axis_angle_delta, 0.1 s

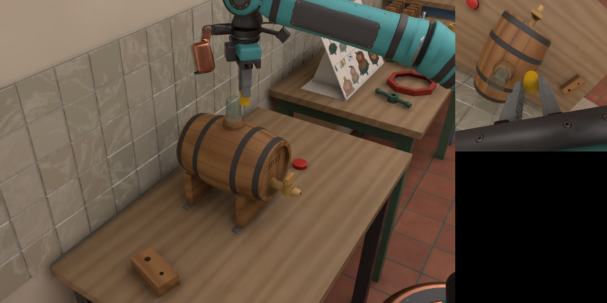R 660 208 391, 0 0 -100, -76 65 0, 23. Camera 56 1030 898, 52 -65 -56, -78 -62 -1

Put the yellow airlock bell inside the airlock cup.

position: 5.6 -3.4 0.1; rotation: -0.89 -0.45 0.04 0.2; gripper: 2.2
